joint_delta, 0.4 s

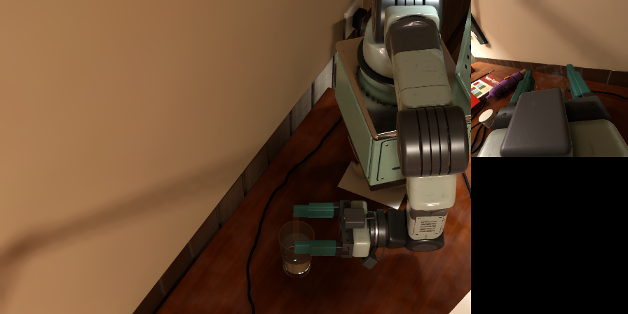R joints -75 72 6 123 92 -97 16, 264 225 139, 97 -23 2, -23 -97 0, 67. Camera 454 973 1371, -7 -61 -79, -98 20 -7

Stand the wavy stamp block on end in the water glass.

R485462519525528490489527
